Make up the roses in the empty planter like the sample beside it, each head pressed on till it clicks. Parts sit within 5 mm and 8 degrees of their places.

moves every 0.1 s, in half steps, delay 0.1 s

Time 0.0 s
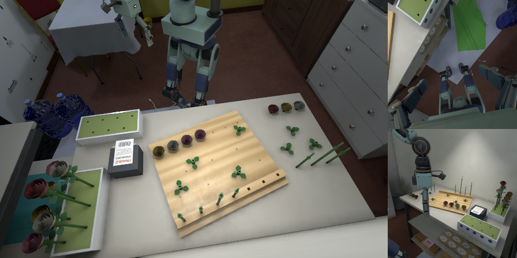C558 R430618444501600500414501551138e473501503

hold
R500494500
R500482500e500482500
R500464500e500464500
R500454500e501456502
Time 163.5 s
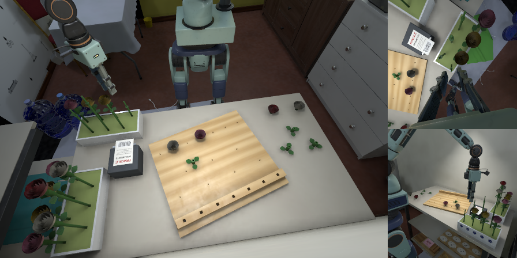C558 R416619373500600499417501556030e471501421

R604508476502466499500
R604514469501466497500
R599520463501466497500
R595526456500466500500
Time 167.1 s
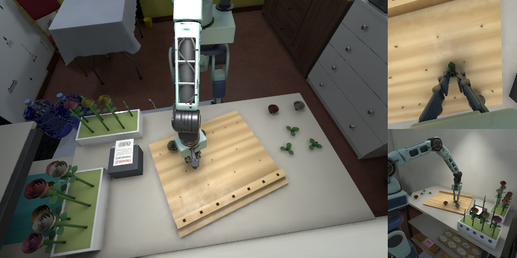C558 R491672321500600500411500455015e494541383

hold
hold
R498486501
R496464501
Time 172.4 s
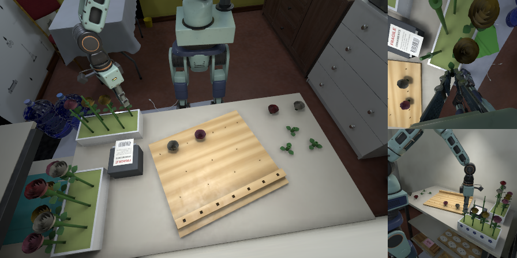C558 R418643376501600500429501570013e466510413

R500500500
hold
R500486500
R500462500
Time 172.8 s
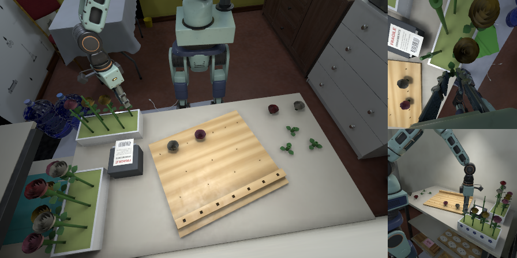C558 R418643376501600500429501570024e466510413

R515448495500502500538
R544448485
R573468478
R592496471500502500500
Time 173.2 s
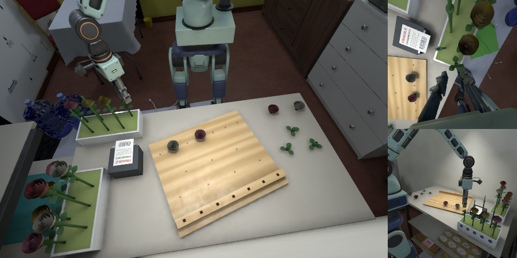C558 R424632374501600499429501571036e472505416

R599518469500504500500
R599524467500504500500
R600524466
R599524469500504500500
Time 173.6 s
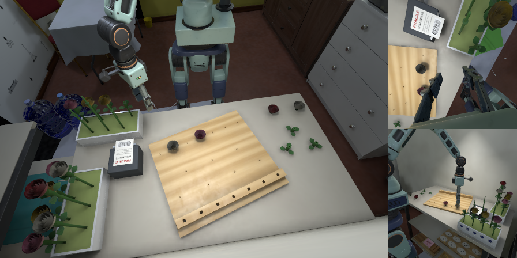C558 R446636367500600499431501573062e482502415

R599526469
R597526469499504498500
R599526469499504498500
R599526469500504500500
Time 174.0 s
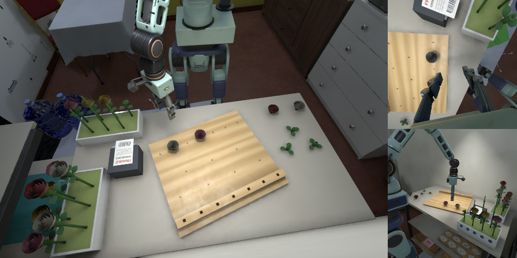C558 R470642360500600500434500575062e495505410

R599526469
R599528469499502498500e558522476
R590536472499504498500e552528474
R575550477
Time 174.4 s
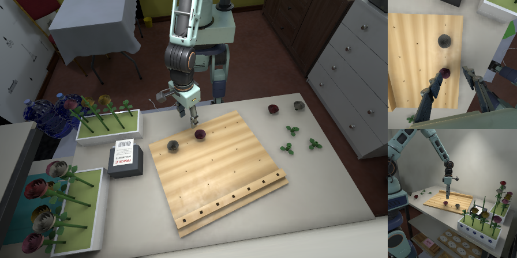C558 R489647354500600500435500576062e505508406

R552556485
R525550492
R506536498
hold
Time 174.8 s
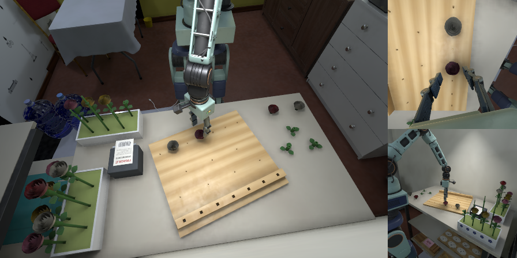C558 R498659351500600500436500577063e511517398

hold
hold
hold
R502528499
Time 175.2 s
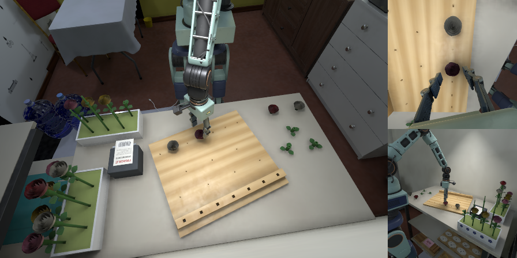C558 R498659351500600500436500577062e511517398

R502552499
R500552500
R498536501
R501522502
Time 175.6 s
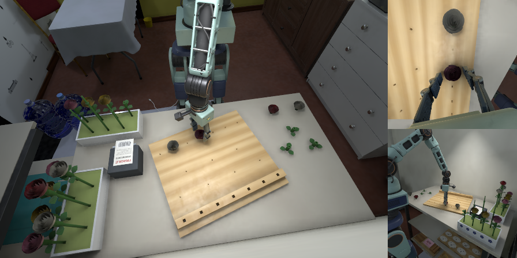C558 R498668351500600500436500577063e510523394

R500514500
R500508500
hold
hold
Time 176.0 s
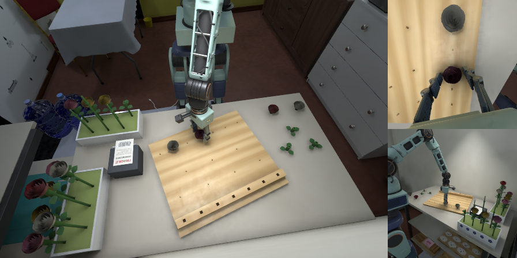C558 R498671351500600500436500577063e510525392

R500498500500500500480
hold
R500500500
hold
R500496500
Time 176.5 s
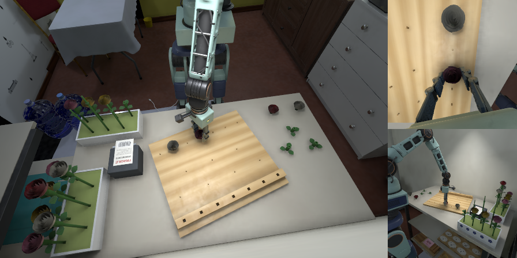C558 R498671351500600500436500577047e510525392

R498478501
R491454503
R472436510
R448428515
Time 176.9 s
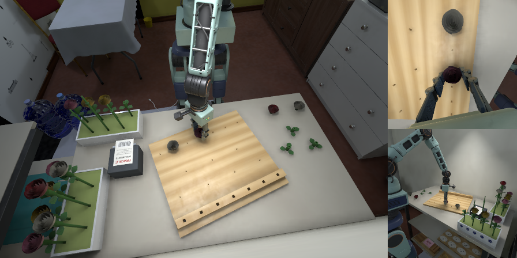C558 R497666352500600500436500577046e510521395

R429430522
R419436523
R418442525
R416444526
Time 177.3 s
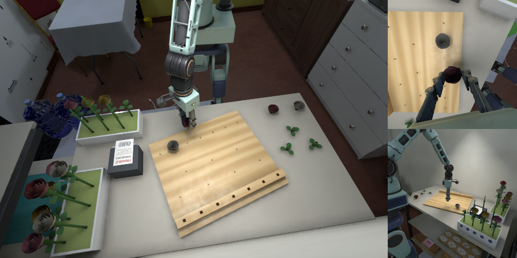C558 R483651356501600499436501577046e502510404

R416444526
R416446526
R414446527
R416446526
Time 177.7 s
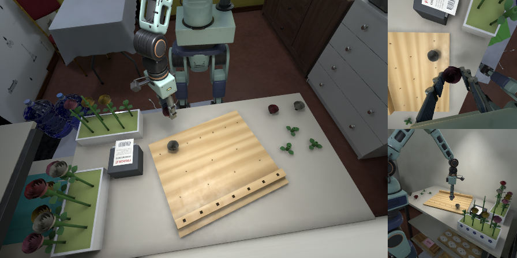C558 R463637362501600499436501577046e491502414

R416446526501498502500
R416446526
R416446526
R414446527
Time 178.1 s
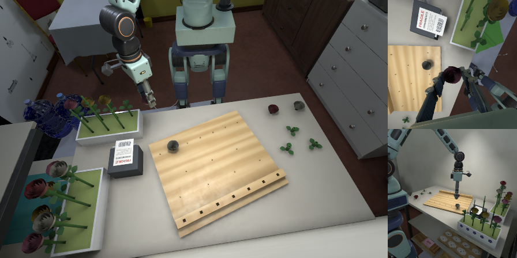C558 R445625368501600499435501576046e485498420

R417446528
R416450526
R418468525500500500500
R428494524
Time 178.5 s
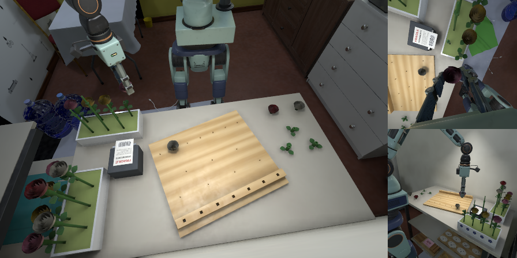C558 R428615373501600499435501576046e480497424

R456518513
R484532503
R499526498
hold
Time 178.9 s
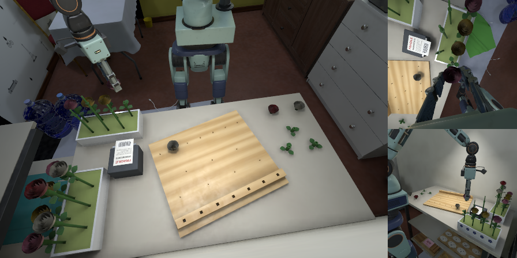C558 R418617376501600499435501576046e475500422

hold
hold
R499534503
R499564503
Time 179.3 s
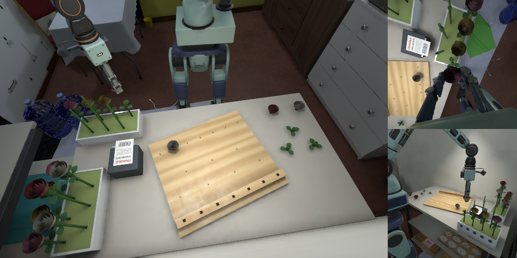C558 R418619376500600499435501576046e474501420

R500564500
R502544499
R501528502
R500520500
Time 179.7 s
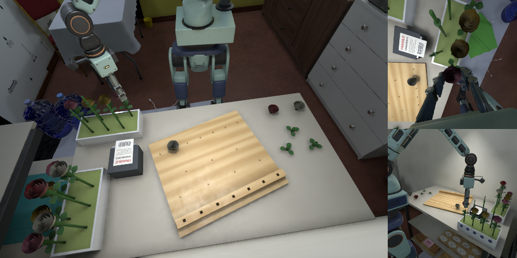C558 R418630376501600499435501576046e471504416

R500516500
R500514500
hold
hold
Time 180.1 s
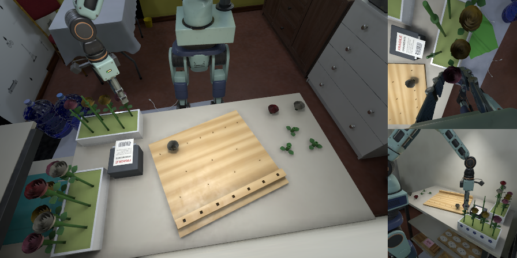C558 R418634376500600499435501576046e470506415

hold
R502508499
R502512499
R502516499
R503520501
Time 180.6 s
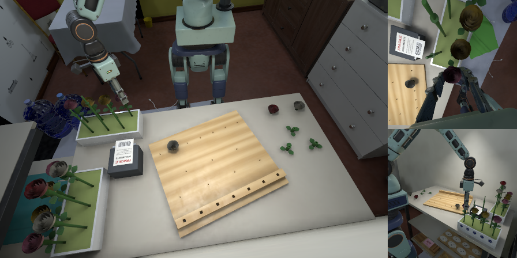C558 R418635376500600499435501576046e470506415

R500518500
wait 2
R503512501
R503510501
R503506501
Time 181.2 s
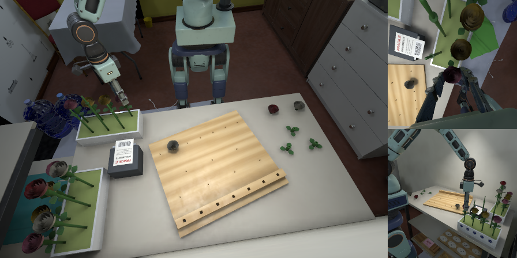C558 R418636376500600499435501576046e469507414

R503500501502500499514
hold
R500498500
hold
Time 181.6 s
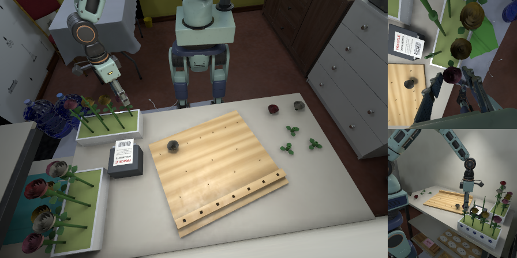C558 R418636376500600500435501576061e469507414

R500494500
R500476500
R504454499500500500469
R527440497
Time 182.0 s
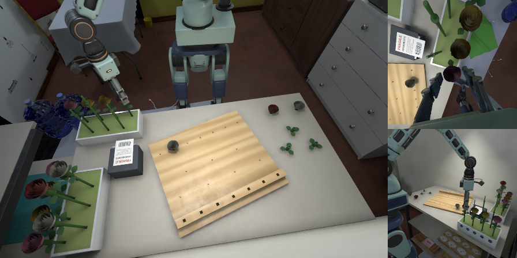C558 R418630376500600499435501576059e471504417

R553444495500498500500
R582468492500494500500
R598494490500492500500
R604512490500490500500
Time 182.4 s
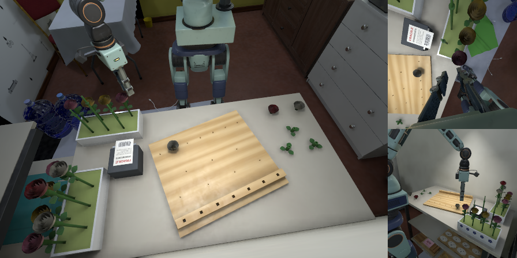C558 R432623375500600499433501574030e479498422

R606516490500488500500
R606518490502484499500
R606518490501482497500
R604520490499482498500
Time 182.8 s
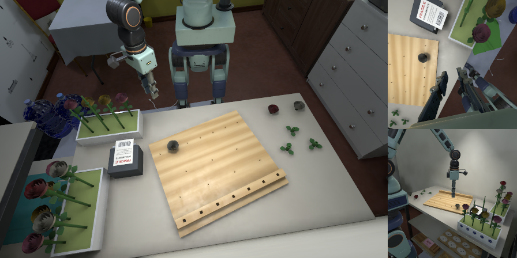C558 R455626373500600499426500567030e488495425

R602520491499484498500
R606520490500482500500
R606522490500482500500
R604522490501482497500
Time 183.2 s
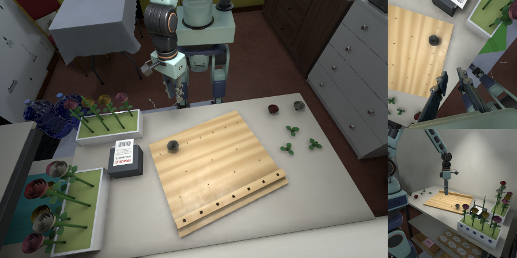C558 R478631371500600499417500556030e496494425

R604520490499482498500
R604520490499482498500
R604520490499482498500
R604522490500482500500
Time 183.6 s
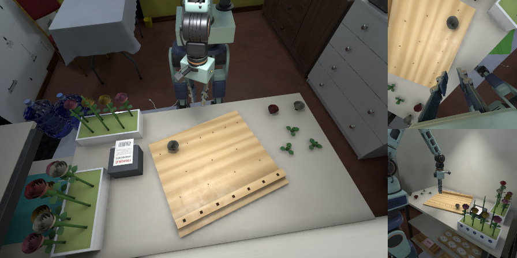C558 R503636369500600500410500543030e507497422

R604520490500482500500e552518487
R607522492499482498500
R604520490499482498500
R602520491499482498500
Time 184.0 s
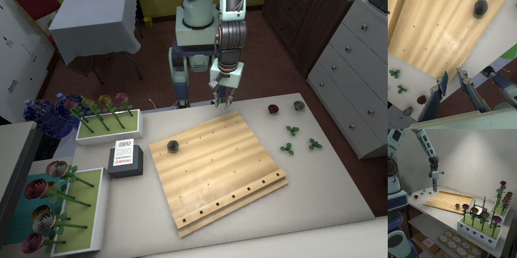C558 R526641367500600500405500530030e519501419

R604522490499482498500
R605522492499482498500
R605520492500482500500
R602520491500482500500
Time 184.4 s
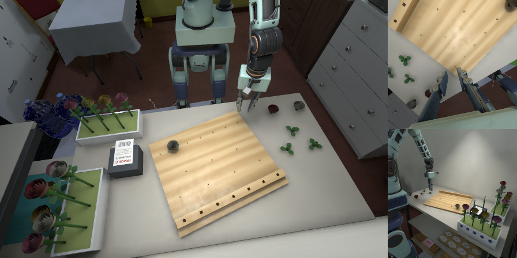C558 R546645365500600500402500518030e527505416

R602520491499482498500
R602522491499484498500
R606522490499482498500
R605524492499484498500
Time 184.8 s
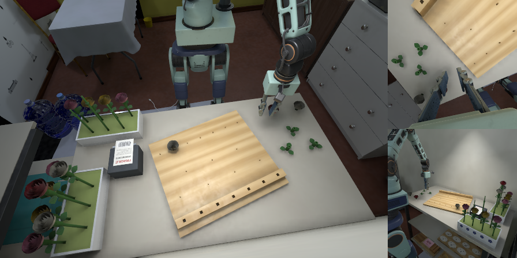C558 R569649363500600500400500505030e539514414

R602524491499486498500
R602528491499488498500
R601532492499490498500
R590540493499492498500
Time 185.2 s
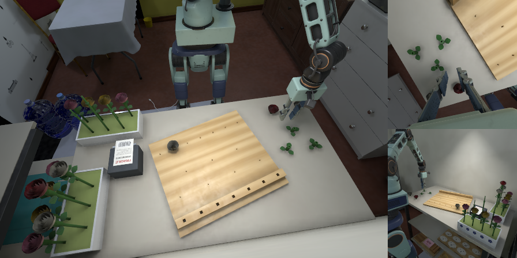C558 R595656361500600501400500494030e553529412

R571546493
R543548496
R516542499
R502526499497500499500
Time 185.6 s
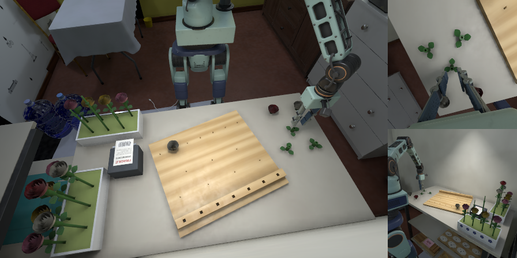C558 R605665361500600501400500492030e559539410

hold
hold
hold
R499514498
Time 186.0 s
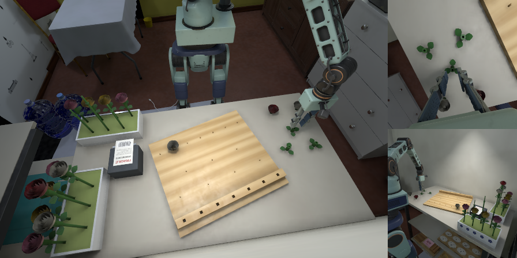C558 R605667361500600500400500492030e559541410

R499528498
R498536501
R500532500
R500524500
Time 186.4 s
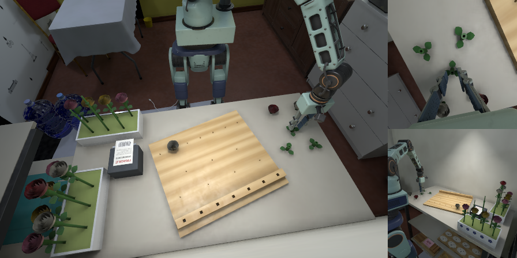C558 R605673360500600500400500492030e560545409

R500514500
R500506500
hold
hold
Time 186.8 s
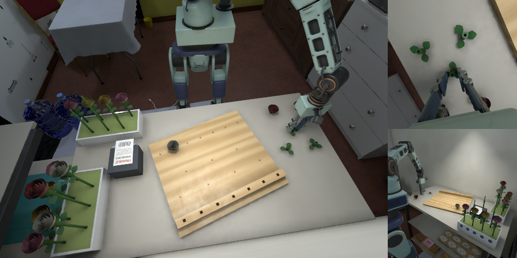C558 R605676360500600500400500492030e561548408

R500500500500500500482
hold
hold
hold
hold
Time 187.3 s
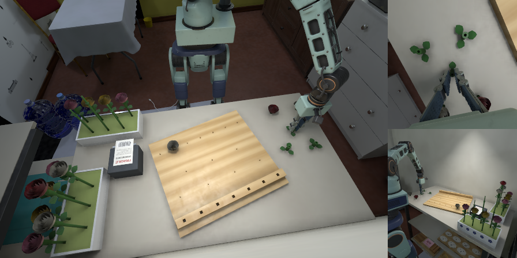C558 R605676360500600500400500492014e561548408

hold
R498496501
R494476500
R485454499
R461438496
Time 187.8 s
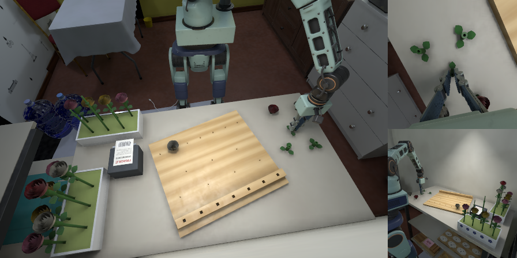C558 R604672360500600500400500492013e559543409

R434434497500502500500
R419438498500504500500
R411444498501504502500
R408448497501506502500
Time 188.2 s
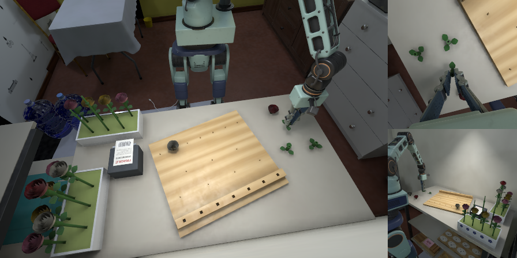C558 R592660360501600499400501493013e552530410

R406450498503506501500
R404452496503508501500
R404454496501510502500
R402456497501510502500
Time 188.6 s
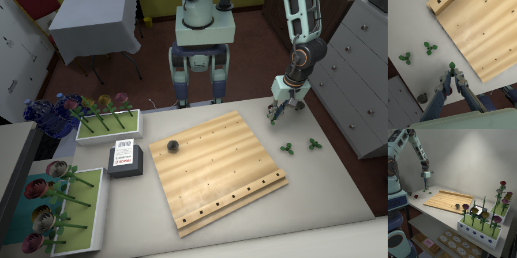C558 R571649359501600500400501498013e539516412

R402456497501510502500
R402458497501510502500
R400460498501510502500
R398460498503512501500
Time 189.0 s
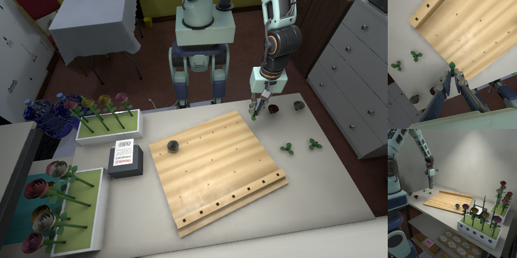C558 R550639359501600499400501506013e527506415

R399460496503512501500
R402462497501510502500
R398464498501510502500
R398464498500510500500
